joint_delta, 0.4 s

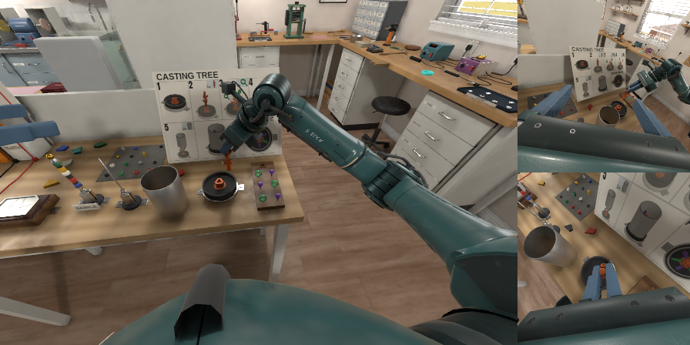R joints 60 23 -48 100 -121 83 6, 536 -19 150, 37 48 -79, 79 -61 0, 10. L joints 29 36 24 124 -97 89 -10, 452 277 313, 70 -65 -29, -68 -74 2, 110. Torso joints 410. Base. Camera 109 -17 462, 70 -15 -70, -21 -98 0

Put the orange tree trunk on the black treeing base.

R487464466510457487542490
